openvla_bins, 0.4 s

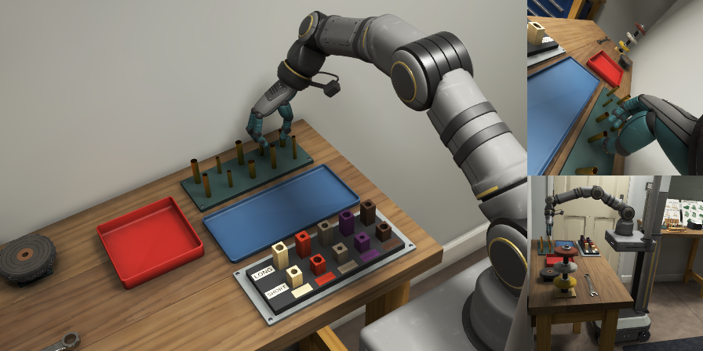R 18 -71 1227, 9 74 66, -95 25 -16, 26, tips 12 20 104, 20 58 105, 6 59 106. Base. Camera 1673, -8 -74 -67

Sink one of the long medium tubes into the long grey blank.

128 129 129 128 128 128 82 128 128 128 128 128 128 128 128 128 128 128 128
